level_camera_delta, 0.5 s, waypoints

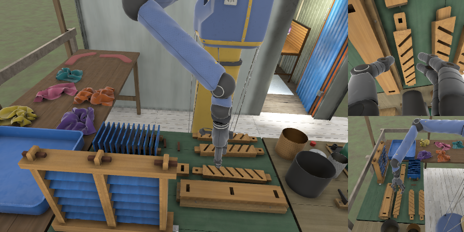R 229 695 648, 15 99 1, 29 -5 95, 58, tips 0 -41 177, 15 39 178, -15 39 178. Base. Camera 1613, 2 59 81, 100 -4 0

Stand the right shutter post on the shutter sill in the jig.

R492548500501497515507t500496500i500503500m500504500 B500500499
